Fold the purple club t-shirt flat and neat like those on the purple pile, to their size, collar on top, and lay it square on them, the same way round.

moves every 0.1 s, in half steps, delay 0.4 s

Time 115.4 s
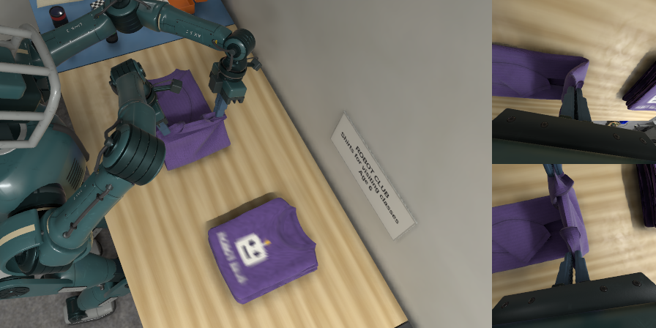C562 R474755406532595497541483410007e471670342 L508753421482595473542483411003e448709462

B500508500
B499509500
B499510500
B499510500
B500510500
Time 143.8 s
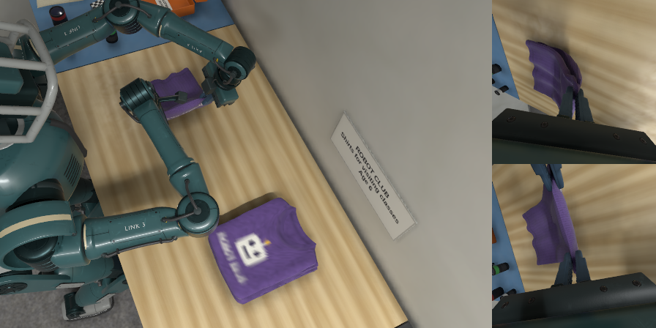C562 R470758421515592537541528413008e498721335 L498756435463592512541528413007e449703455

R496446500484500493500 L496446500484498493500
R496448498484500493500e473440522 L498448500486500493500
R496448498486500493500e471432514 L498448496486500493500
R496448496487500493500e468432508 L498448496486500493500
R498450496488500495500e466436506 L498450496488500495500
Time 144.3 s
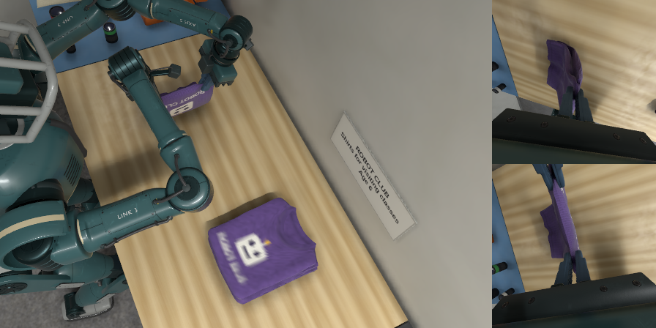C562 R468743421521595524542514410008e494708343 L497741434468595499542513410007e445697460

R498452496488500495500e462438504 L500452496488500495500
R498458496490500495500e464446502 L500458494490500495500
R498464496492500497500e468452498 L500464496492500497500
R500470496494500496500e474462498 L500472496494500498500
R500478496496500496500e480474499 L500478496496500498500
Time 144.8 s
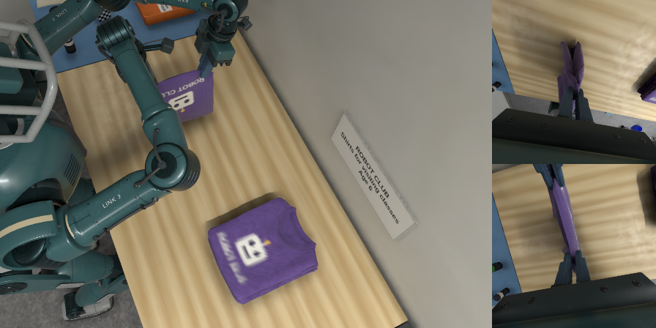C562 R468729420526596511542499409008e486691347 L496727434474596487542499409007e441692463

R500486498496500498500e488486501 L500486498496500498500
R500490498 L500490500
hold
hold
hold
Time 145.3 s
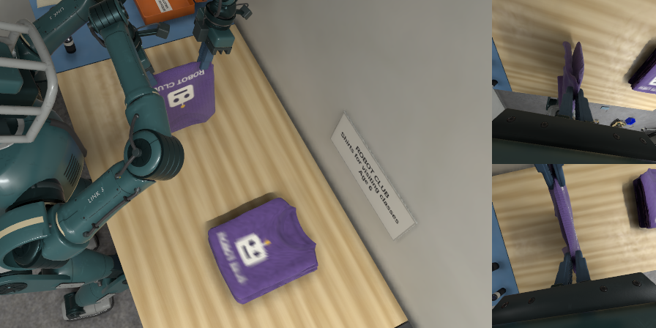C562 R467721419530595505542492410008e478680347 L496719433477595481542492410007e440690462

hold
hold
hold
hold
hold
